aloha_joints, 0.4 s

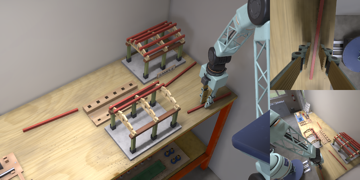R joints 27 35 123 0 23 -109, 593 -281 22, 0 0 -100, -99 13 0, 26. Torso joints 118. Base. Camera -61 730 1379, 52 -41 -75, -60 -80 3
[0.463, 0.605, 2.142, 0.001, 0.393, -1.902, 0.15, 0.118, 0.000, 0.000, 0.000]

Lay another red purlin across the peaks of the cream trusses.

[0.463, 0.624, 2.148, 0.003, 0.367, -1.903, 0.15, 0.118, 0.000, 0.000, 0.000]
